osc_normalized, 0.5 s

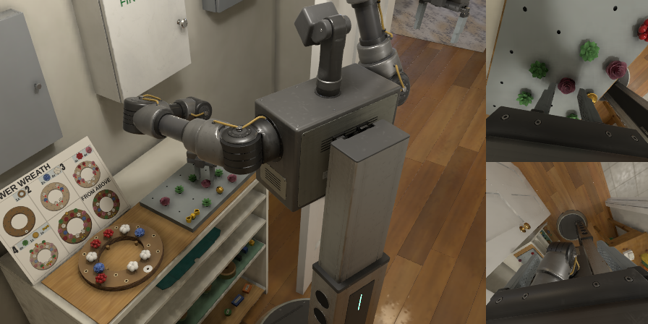R 30 -372 1486, 2 11 -99, -100 -7 -3, 110. L 470 169 917, 0 0 -100, -77 -64 0, 43. Base. Camera -735 764 2031, 67 -42 -62, -55 -83 -3

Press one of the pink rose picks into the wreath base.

[0.000, 0.000, 0.000, 0.000, 0.000, 0.000, -1.00, -0.003, 0.006, -0.145, 0.000, 0.000, 0.000, 0.23, 0.000, 0.000, 0.000]
